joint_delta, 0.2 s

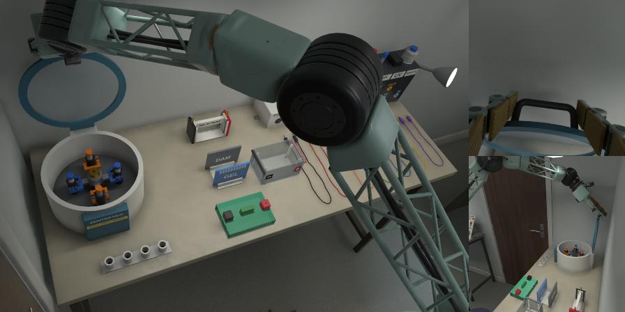R joints -40 43 65 -42 43 64, 984 607 1277, 70 0 -71, 0 -100 0, 99. Torso joints 156. Base. Camera 95 651 1997, 50 -36 -79, -39 -91 16

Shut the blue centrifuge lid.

R497494513488496513495 B500500500
